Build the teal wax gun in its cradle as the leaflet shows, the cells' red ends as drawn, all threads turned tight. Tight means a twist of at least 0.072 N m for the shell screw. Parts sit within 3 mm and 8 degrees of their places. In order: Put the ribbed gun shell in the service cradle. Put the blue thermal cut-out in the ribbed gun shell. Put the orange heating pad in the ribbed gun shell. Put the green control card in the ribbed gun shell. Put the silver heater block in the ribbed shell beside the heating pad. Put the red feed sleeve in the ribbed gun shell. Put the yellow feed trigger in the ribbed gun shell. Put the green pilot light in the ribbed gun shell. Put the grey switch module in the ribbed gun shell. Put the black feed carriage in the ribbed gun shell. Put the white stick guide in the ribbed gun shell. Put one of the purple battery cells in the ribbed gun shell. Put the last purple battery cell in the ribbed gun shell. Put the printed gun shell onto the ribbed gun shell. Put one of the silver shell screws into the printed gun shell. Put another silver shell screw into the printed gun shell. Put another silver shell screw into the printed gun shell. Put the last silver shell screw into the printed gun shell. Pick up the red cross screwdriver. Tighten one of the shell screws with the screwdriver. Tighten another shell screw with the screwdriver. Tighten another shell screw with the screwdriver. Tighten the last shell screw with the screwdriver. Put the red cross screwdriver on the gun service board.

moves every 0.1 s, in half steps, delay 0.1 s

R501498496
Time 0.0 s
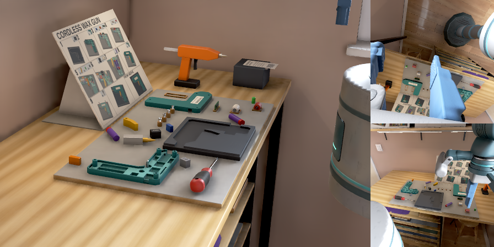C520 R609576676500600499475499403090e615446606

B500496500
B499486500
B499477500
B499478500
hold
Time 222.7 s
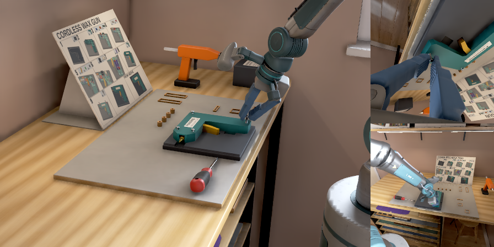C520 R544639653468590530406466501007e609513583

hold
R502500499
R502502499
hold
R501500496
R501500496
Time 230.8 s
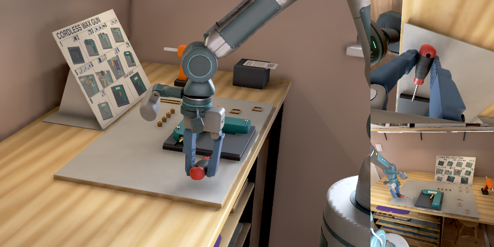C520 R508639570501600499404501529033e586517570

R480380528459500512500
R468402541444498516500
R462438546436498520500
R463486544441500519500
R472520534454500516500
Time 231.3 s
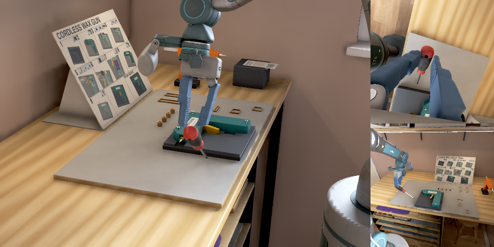C520 R501617578489590459404501528027e589517581

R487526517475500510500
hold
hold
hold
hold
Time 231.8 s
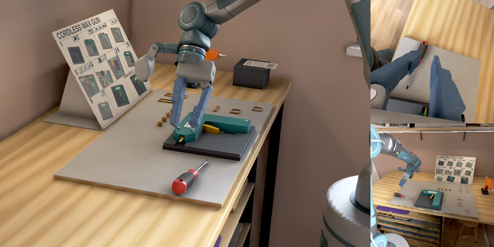C520 R498620582484582445404500528027e585519585

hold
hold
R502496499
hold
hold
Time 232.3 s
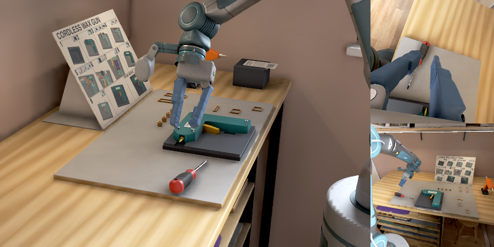C520 R498620582484582445404501528027e585519585

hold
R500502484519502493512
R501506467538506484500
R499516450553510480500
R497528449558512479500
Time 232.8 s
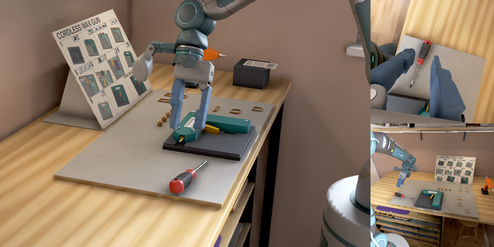C520 R498622576491593464405503532039e586518578

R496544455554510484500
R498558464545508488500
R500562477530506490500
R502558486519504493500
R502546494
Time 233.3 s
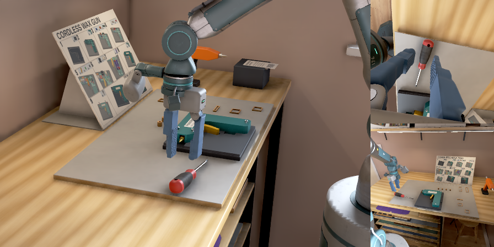C520 R497636568501600499408501539039e578521569

R504534499504502501500
R503516503
R504506501
hold
hold
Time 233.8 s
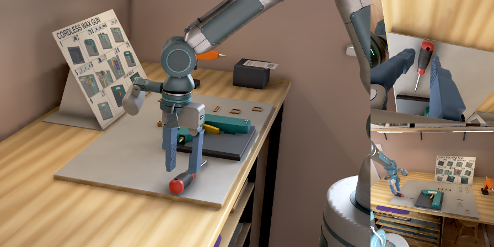C520 R497641568501600500408500539039e576522569

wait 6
R502522501
R501544502
R501548502
R502530501
R504516499
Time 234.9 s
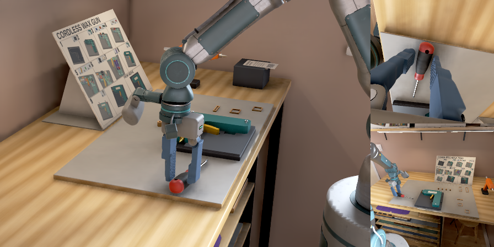C520 R497649568501600500408501539039e571524569

R504508499
R502504501
hold
hold
R504498501498500499461
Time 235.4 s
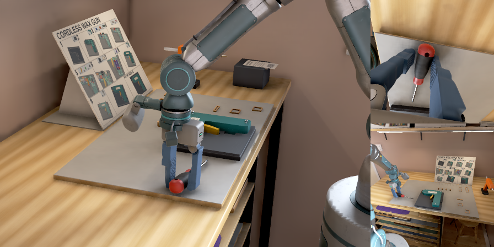C520 R497651568501600500408500539039e570525569

hold
R502498501500500500500
hold
R502496501
hold
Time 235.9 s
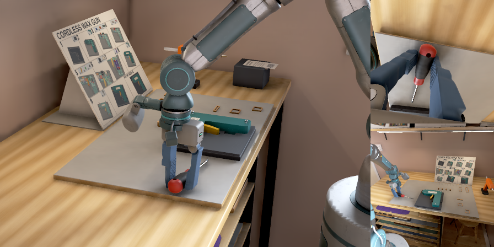C520 R497651568501600500408501539032e570525569

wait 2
R502490501
R502480501
R502466501
R501454502
R503430505496498501500
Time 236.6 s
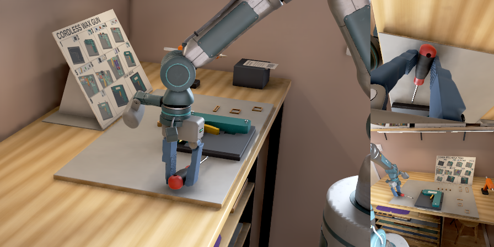C520 R497645568501600500408501539032e573523569

R504406509491498502500
R505384520477496508500
R504380532461492512500
R504402547443490517500
R502438554436488522500
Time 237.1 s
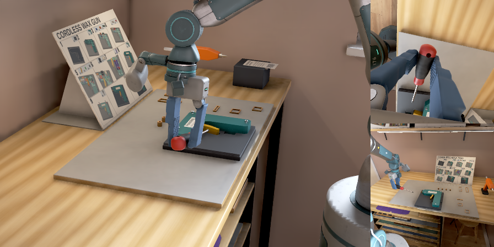C520 R498622572495598480406502535032e587517575

R501486550442490523500
R499520539455492519500
R501540519475496510500
R502538509489498503500
R506522510499500502500
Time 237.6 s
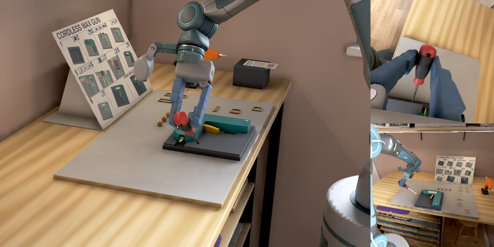C520 R497623582484581443404501528032e582521586

R510502517504500499500
R511482526511500497500
R512472530518500495500
R513468541527500493500
R514464547533498493500
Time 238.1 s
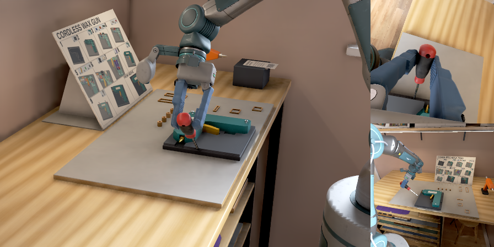C520 R500620588486586450404502529032e585519586

R516466554534498491500
R517466559536498491500
R520470564536498491500
R521474566538498490500
R520480564536500489500
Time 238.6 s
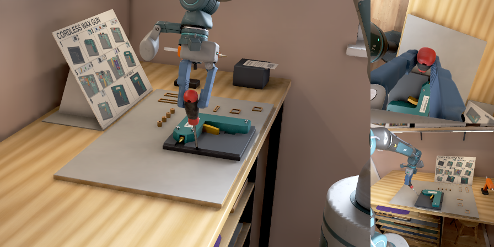C520 R503613600493595471404501528032e590517583

R518486561534500491500
R518490555529500492500
R518494548527500491500
R514498539524500494500
R511500528518500495500
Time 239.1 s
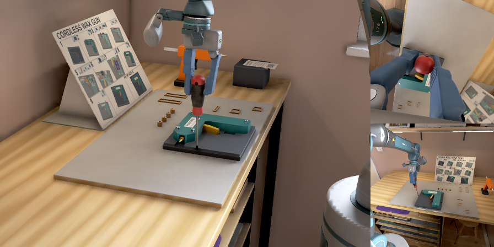C520 R507610613499600493404501529031e591516582

R506500516513500497500
R504500509
R503490503
R503476503
R503452503
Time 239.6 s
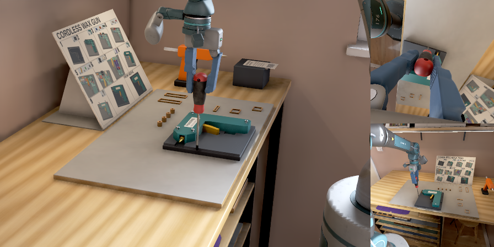C520 R508609616500600498404501529031e592516581

R504440501502492499500
R501450496500452500500
R501470496500408500500
R503486497500382500500
R507490498500378500500
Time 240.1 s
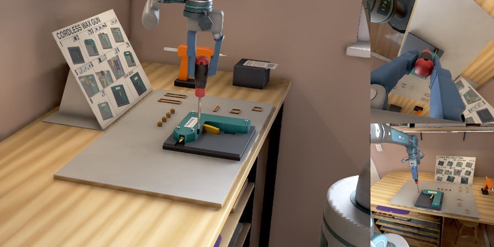C520 R508599616501600500401501487031e594515580

R510494501498378499500
R512494503498378499500
R514496508498376499500
R516494511500376500500
R517496513500376500500
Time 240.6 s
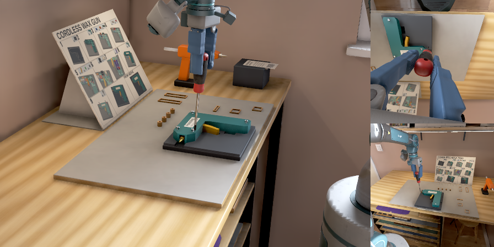C520 R510598617501600499465500406031e596515580

R517496515500378500500
R515498521500376500500
R514498525502376501500
R511498528502376501500
R507496527502378499500
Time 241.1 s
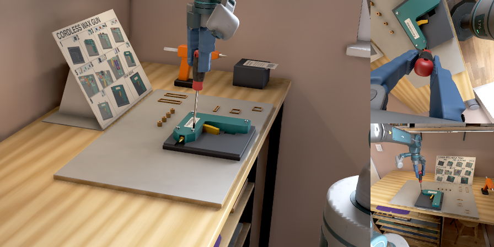C520 R513598622500600499567499426031e597515581

R505498528501384498500
R501498525500394500500
R500498523500408500500
R499496518502424501500
R498500514502440501500
